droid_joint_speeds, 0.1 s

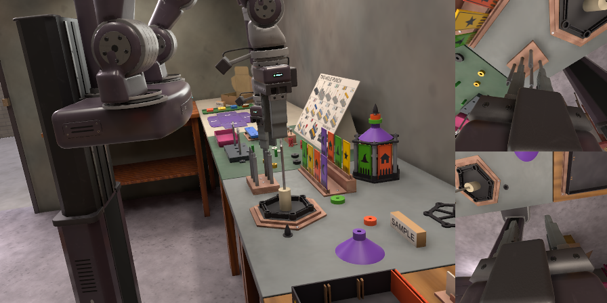R joints 8 0 36 117 0 27 -17, 333 -229 297, 0 0 -100, 14 -99 0, 52. L joints 1 33 34 111 0 3 -46, 355 192 153, -1 0 -100, -70 -71 0, 28. Torso joints 857. Base. Camera 250 -988 475, -2 96 -27, 99 -1 -11

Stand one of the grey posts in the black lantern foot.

[0.00, 0.01, 0.00, -0.01, 0.00, 0.01, 0.00, 0.45, -0.01, 0.41, 0.10, -0.31, 0.01, -0.20, 0.00, 0.71, -0.001, 0.000, 0.000, 0.00]
